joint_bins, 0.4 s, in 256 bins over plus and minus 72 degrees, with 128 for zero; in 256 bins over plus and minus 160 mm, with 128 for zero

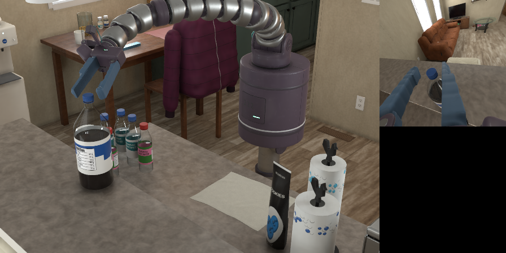R joints -16 22 19 6 47 14 112, 961 -5 494, 85 35 -38, 36 -93 -6, 70. Torso joints 435. Camera 1734 1261 1105, -62 -64 -45, -71 70 -1

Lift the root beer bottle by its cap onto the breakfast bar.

125 118 138 137 112 124 113 153 128
